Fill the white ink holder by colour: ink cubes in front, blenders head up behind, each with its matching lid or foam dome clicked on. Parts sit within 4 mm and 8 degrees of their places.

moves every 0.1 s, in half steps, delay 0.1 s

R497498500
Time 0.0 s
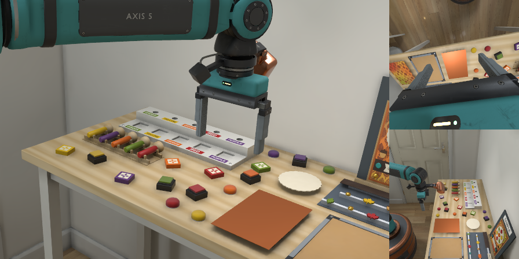C522 R520591456500600500417500556110

B505500500
B518500500
B534500500
B546500500
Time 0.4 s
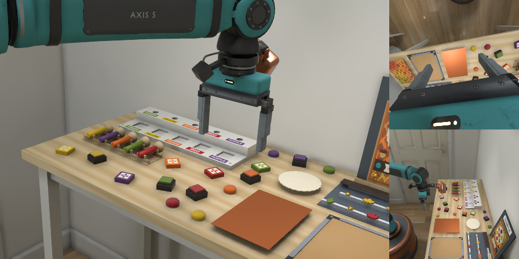C522 R523590459500600500417500556110

B551500500
B549500500
B541500500
B526500500
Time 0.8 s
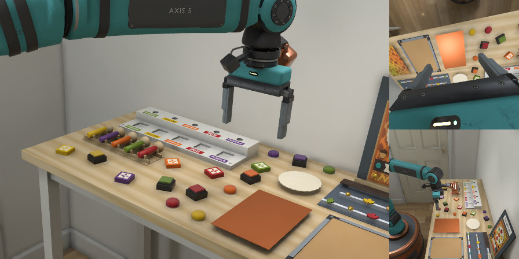C522 R535591477500600500417500556110

hold
hold
hold
hold
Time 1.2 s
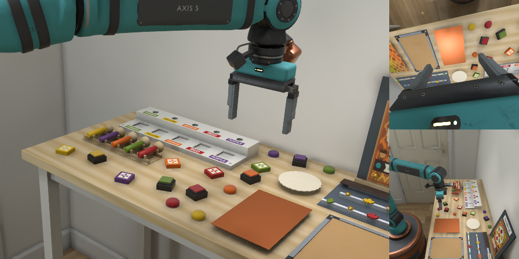C522 R536590480500600500417500556110

hold
hold
hold
R487500510498500501460
R475504524497500502460
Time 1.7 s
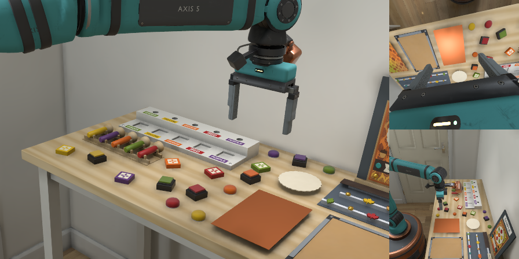C522 R537591481500600500417500556110

R453510550495500504460
R434516572494502505460
R414522592492502506470
R400526604489502508500
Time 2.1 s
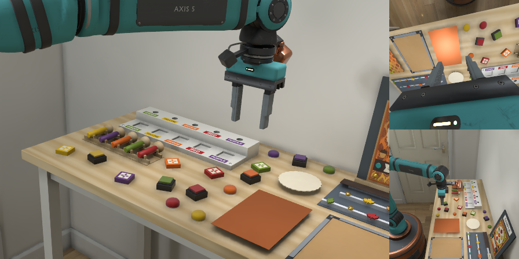C522 R531592487498600497417500556044

R394528612489502508500
R392528616489502508500
R392530616489502508500
R392530616487502510500
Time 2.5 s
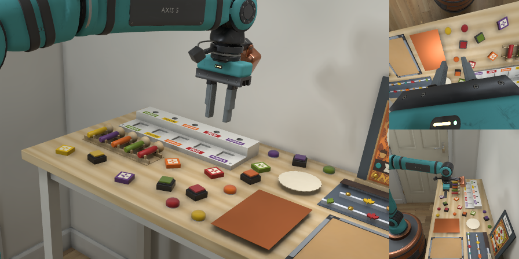C522 R515597505494599491418500557034

R392532616487502510500
R392532616490502510500
R392536616490502510500
R393536614490502510500
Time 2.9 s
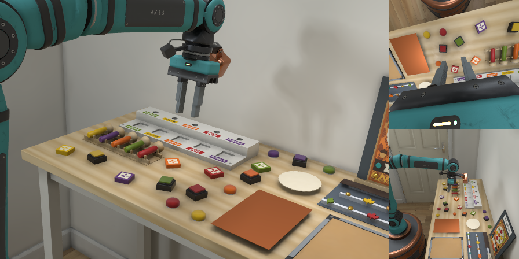C522 R498602523489598484418501558034

R393538614488502511500
R393538614488502511500
R393540614488502511500
R393544614489502508500
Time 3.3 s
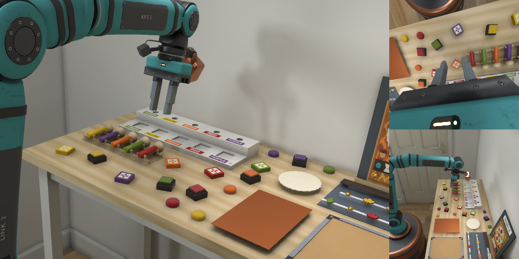C522 R481609542484596478419500558034

R395546613489502508500
R396550612489502508500
R398554611488502511500
R400562607488502511500
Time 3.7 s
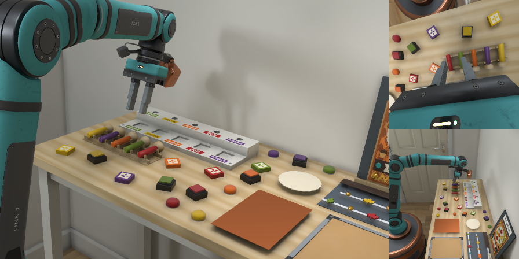C522 R464616560480594471419501559034

R410572597490502510500
R424578582492502509500
R451574554493502508500
R474562529
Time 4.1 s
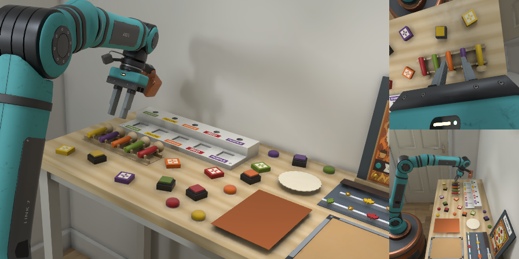C522 R449627577475590465420501559034

R492542509
R498524501
hold
hold
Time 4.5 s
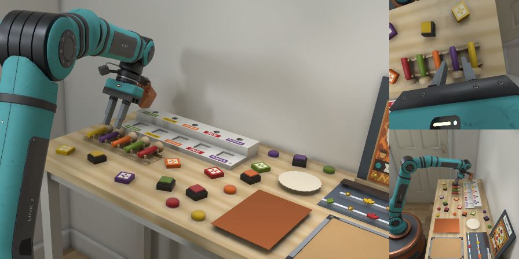C522 R446636581473589464420500560034

hold
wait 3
R499496496
hold
R499494496
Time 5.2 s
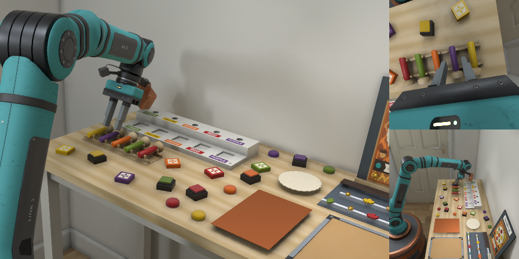C522 R446637581473589464420500560034

hold
hold
hold
R502516496508500494500
R502532496513500490500
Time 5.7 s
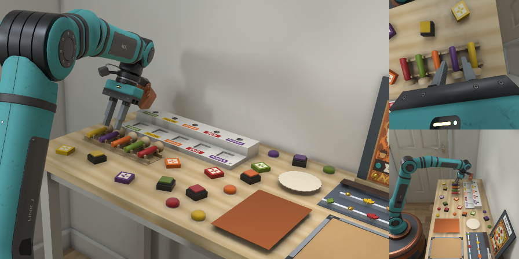C522 R446636581473589464420500560034

R502538496514500489500
R500532497511500492500
R502522499
R500512497
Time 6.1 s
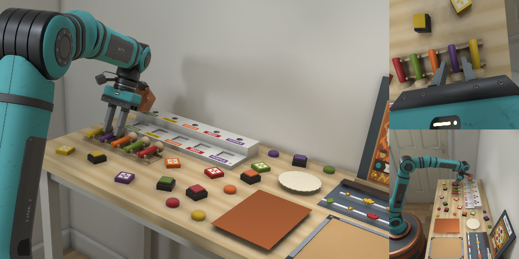C522 R446642580477592470420500560034

hold
hold
hold
R502496499500500500474
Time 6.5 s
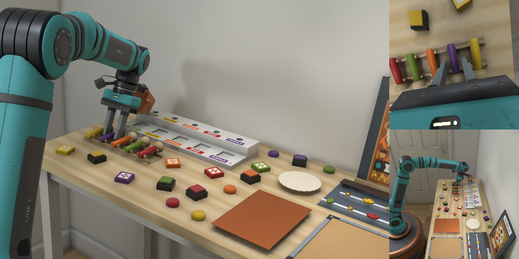C522 R446644580478593471420500560034

hold
hold
R500498497
R500494497
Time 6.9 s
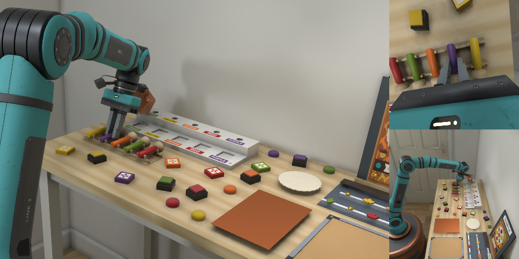C522 R446644580478593471420500560017

R500482497
R505466496503500498500
R524442495512504486500
R551424495524508472500
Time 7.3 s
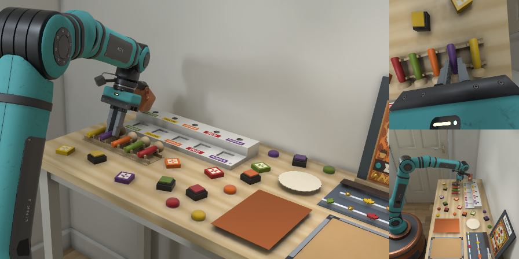C522 R447641580479593471420500560017

R588416492536510461500
R618418492544512452500
R642428489548512447500
R654436490548514444500
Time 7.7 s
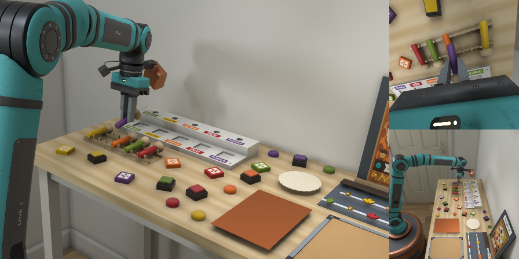C522 R461629580498600490424505565017

R660442491550514443500
R664448490550514443500
R666454489551514442500
R668460487551514442500
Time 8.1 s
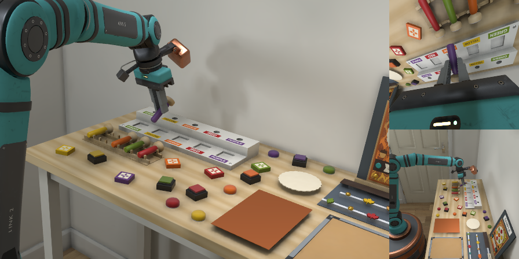C522 R486620578528595516432508573017

R668468487551514442500
R664474490550514443500
R653484491546512448500
R638490492541510452500
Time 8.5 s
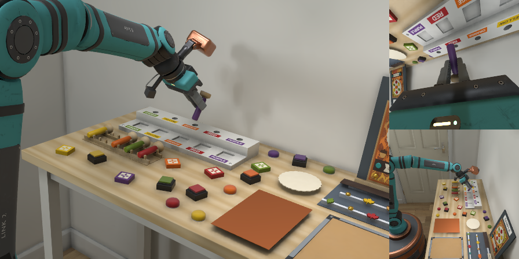C522 R513615577557574536441507581017

R621500492538510457500
R604514492533508463500
R588528494529508466500
R568538494524506472500
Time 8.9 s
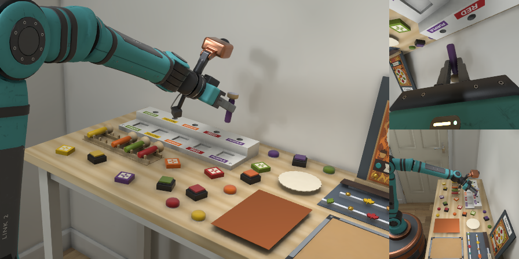C522 R533616575574550545447503585017

R542544496517504480500
R520540497
R506528498505500494500
R502516499
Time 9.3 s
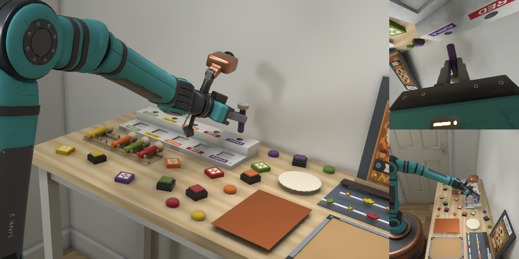C522 R540622575580537547449501586017

hold
hold
hold
hold
R499498498
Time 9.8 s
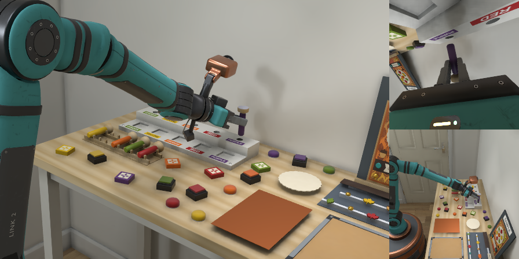C522 R540624575580536547449500586017

hold
R497498500
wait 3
R497510500500500503500
R497520500
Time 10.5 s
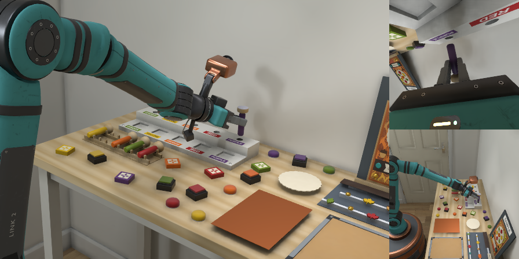C522 R540624575580536547449500586017

R497530500
R497534500
R499538498
R500540500
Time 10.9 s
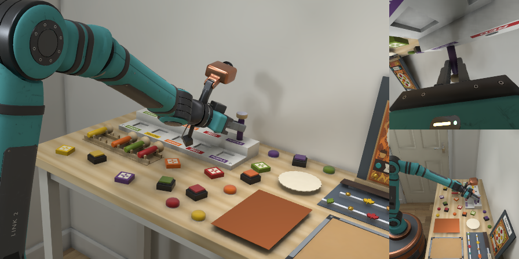C522 R539629575580537547449500586017

R500534500
R499524498
R499512498
R499504498
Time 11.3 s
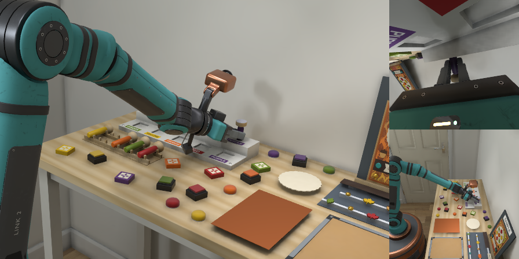C522 R540635576580538547449500586017

hold
hold
R499498498500500500518
hold
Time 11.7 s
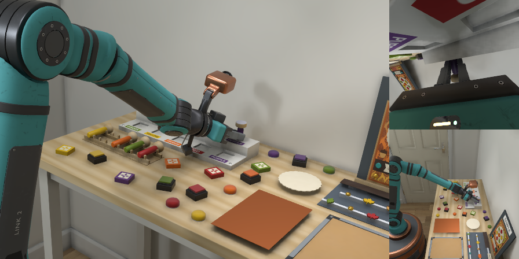C522 R540635576580537547449500586018

hold
hold
hold
hold
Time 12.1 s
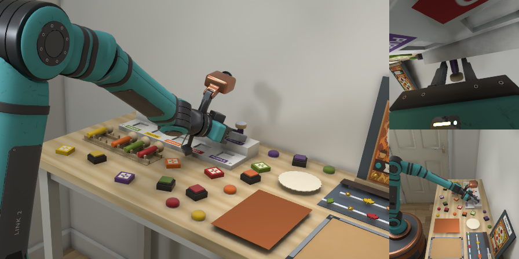C522 R539636576580538547449500586035

R488490491
R472484483498500501500
R453480480490498510500
R438480481483496520500
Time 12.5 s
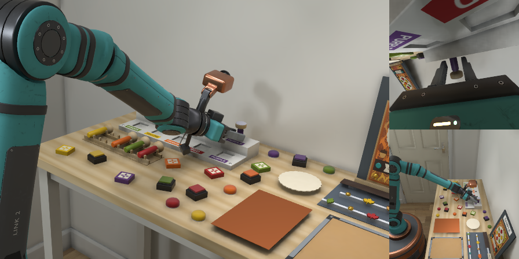C522 R537634574580538547449500586035

R428480484476494528500
R422480489472492533500
R418482491471490534500
R416484495471490534500
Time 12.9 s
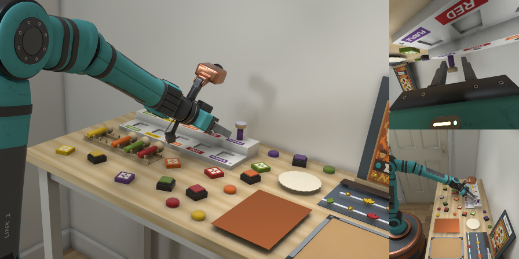C522 R526631572572555543446504584035

R415486496471488534500
R402486498465488541500
R379484498457486549500
R354486501448484561500
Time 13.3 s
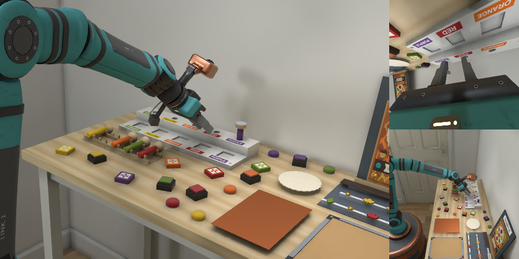C522 R512629571557575535441508580035

R332486503441482569500
R321488504438480574500
R315492506435478576500
R319500505435480576500
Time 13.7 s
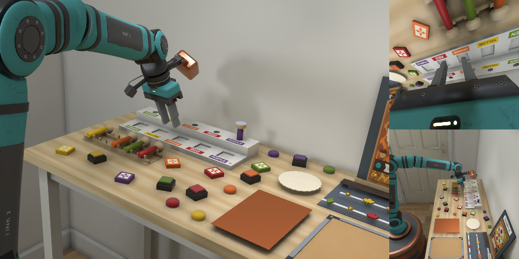C522 R486628572523597511431508571035

R330512507437480572500
R355524503445484563500
R401538501459488545500
R447542499476494528500
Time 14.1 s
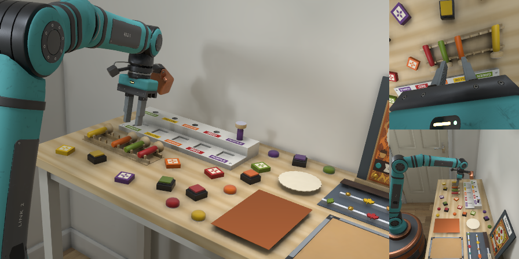C522 R460630573486597478421502561035

R480534497488498514500
R495522496
hold
hold
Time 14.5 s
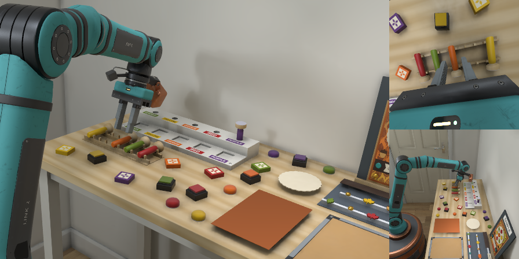C522 R456636573478593471420500560035

hold
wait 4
R503498498
hold
hold
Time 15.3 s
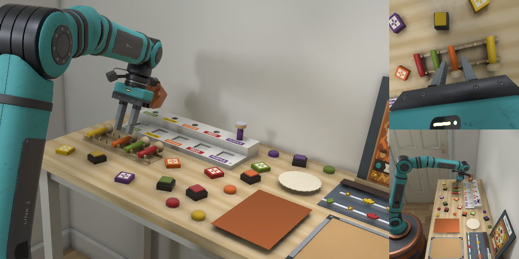C522 R456636573478593471420500560035

R500496497
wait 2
R502516496
R504532495
R504540495
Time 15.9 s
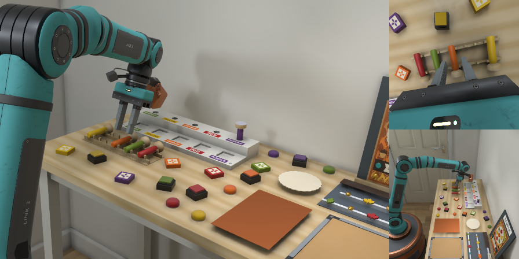C522 R456636573478593471420500560035

R502534496
R500524497
R500512497
hold
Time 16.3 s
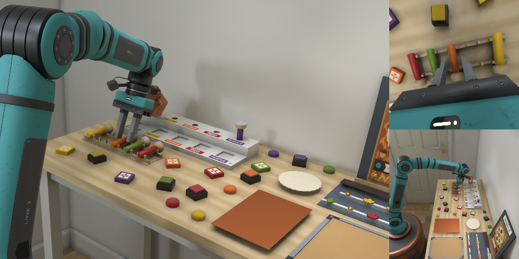C522 R456643573478593471420500560035

hold
hold
R500498497500500500474
hold
hold
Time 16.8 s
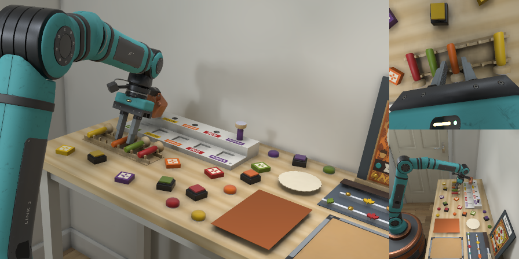C522 R456644573478593471420500560031

hold
R502494499
R502482499
R503464500504502495500
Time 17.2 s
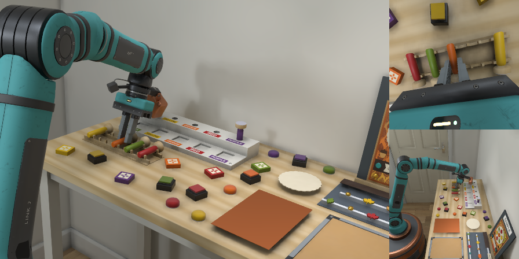C522 R456643573478593471420500560017

R516440505517506480500
R532420513534510462500
R560414527549514446500
R584416539559516436500
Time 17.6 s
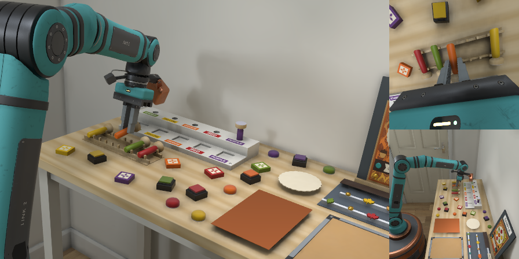C522 R459635575489598481422503563017

R605428551563518431500
R615438557565518427500
R620448560567518425500
R620456560565518427500
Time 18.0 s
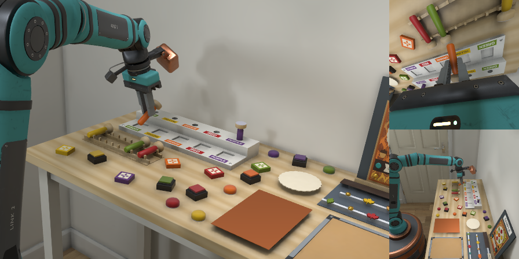C522 R476624583526596513432508573017

R615464557561516432500
R605474554558514437500
R597484550553512441500
R587496547548510444500
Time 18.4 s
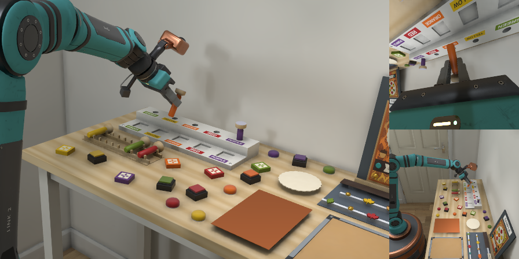C522 R494619592561570537443506582017

R581506545545510449500
R559520533536508461500
R536532521525504474500
R516534508514502485500
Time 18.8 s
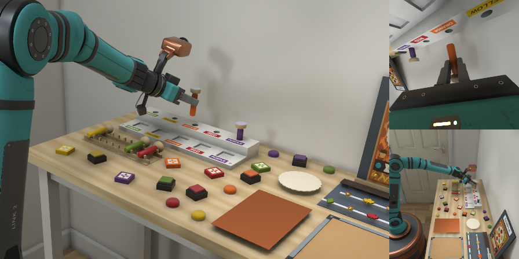C522 R507620599578542546449501586017

R507524502
hold
hold
hold
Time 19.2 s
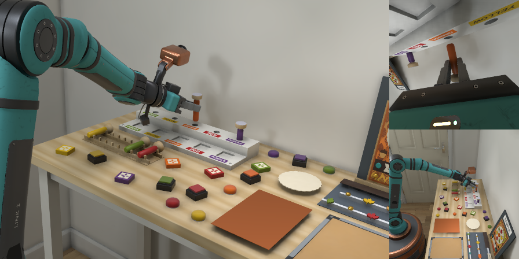C522 R508624599580537547449500586017

hold
R500508497
R499520496
R499530496
R499534498
